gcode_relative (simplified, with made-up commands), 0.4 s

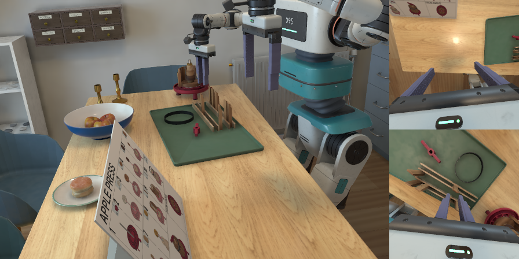R 369 -338 172, 1 -1 -100, 36 -93 1, 26. L 420 320 356, 0 0 -100, 0 -100 0, 128. Base. Camera 863 1198 640, -25 -88 -40, -95 30 -6

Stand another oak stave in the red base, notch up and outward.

T1 G91 G1 X-6.7 Y112.9 Z-18.0 A0.0 B0.2 C37.3 S25.9
